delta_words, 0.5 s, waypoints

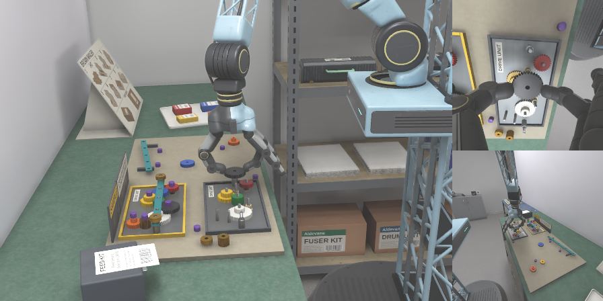R 3 555 1249, 3 100 0, 100 -3 7, 41, tips 0 -34 158, 30 110 168, 0 31 161, -30 110 168. Base. Camera 639, -1 37 93, 100 3 0

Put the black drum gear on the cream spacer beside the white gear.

R right 31 down 12 near 76 cw 3 close 15t500503499i500500500m500496498r500499501 B500500500
